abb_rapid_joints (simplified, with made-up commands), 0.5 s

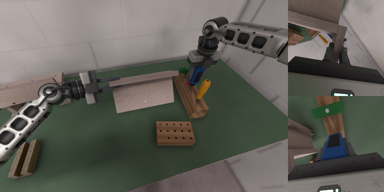R joints 87 34 -95 66 -90 82 24, 562 -237 154, 1 0 -100, 15 -99 0, 42. L joints 10 41 -20 110 -80 40 70, 464 109 203, 47 -86 -19, 59 15 79, 18. Torso joints 466. Base. Head 0 50. Camera 117 0 534, 64 1 -77, 1 -100 0
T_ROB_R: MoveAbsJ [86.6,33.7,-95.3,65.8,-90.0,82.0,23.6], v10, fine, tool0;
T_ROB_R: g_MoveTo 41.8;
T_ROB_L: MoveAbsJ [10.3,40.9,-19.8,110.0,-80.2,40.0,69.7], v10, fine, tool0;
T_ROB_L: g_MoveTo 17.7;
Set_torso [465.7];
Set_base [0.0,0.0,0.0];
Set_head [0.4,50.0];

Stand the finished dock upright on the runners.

T_ROB_R: MoveAbsJ [86.7,33.8,-95.2,65.9,-89.9,82.1,23.7], v10, fine, tool0;
T_ROB_R: g_MoveTo 31.7;
T_ROB_L: MoveAbsJ [23.3,40.6,-25.6,97.9,-75.2,50.0,89.9], v150, fine, tool0;
T_ROB_L: g_MoveTo 0.2;
Set_base [-0.1,0.0,0.0];
Set_head [0.6,50.0];
